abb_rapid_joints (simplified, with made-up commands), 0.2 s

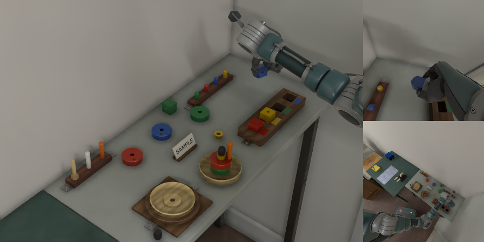R joints 4 43 27 76 -5 -96 106, 338 -699 91, 18 -21 -96, -72 -70 1, 14, tips 15 26 124, 15 68 125, 7 43 64, -9 41 57, -21 41 52. Torso joints 771. Base. Camera 310 770 1077, 14 -76 -63, -98 -19 2
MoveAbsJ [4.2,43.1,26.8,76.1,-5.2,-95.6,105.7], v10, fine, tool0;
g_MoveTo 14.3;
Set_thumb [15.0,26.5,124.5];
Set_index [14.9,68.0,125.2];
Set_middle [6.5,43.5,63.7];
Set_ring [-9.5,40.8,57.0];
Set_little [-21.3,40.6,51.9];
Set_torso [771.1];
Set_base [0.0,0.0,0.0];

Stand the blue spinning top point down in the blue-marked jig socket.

MoveAbsJ [1.7,45.0,27.4,77.0,-0.7,-95.1,96.8], v50, fine, tool0;
g_MoveTo 0.0;
Set_thumb [16.0,39.0,121.6];
Set_index [16.5,55.6,122.3];
Set_middle [6.5,44.5,63.1];
Set_ring [-10.0,41.3,56.5];
Set_little [-21.1,41.0,51.6];
